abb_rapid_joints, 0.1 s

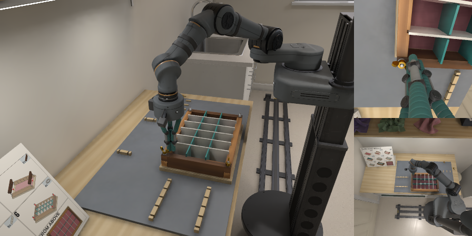R joints -14 -41 60 68 -17 61 79, 483 421 104, 0 -1 -100, -65 -76 1, 2. Torso joints 874. Base. Camera 204 1134 671, 29 -81 -50, -95 -31 -3
MoveAbsJ [-13.7,-41.4,59.9,68.0,-16.8,61.4,79.5], vmax, fine, tool0;
g_MoveTo 1.9;
Set_torso [873.6];
Set_base [0.0,0.0,0.0];

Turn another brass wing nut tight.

MoveAbsJ [-18.2,-37.0,62.8,61.5,-17.8,65.6,71.2], vmax, fine, tool0;
g_MoveTo 0.0;
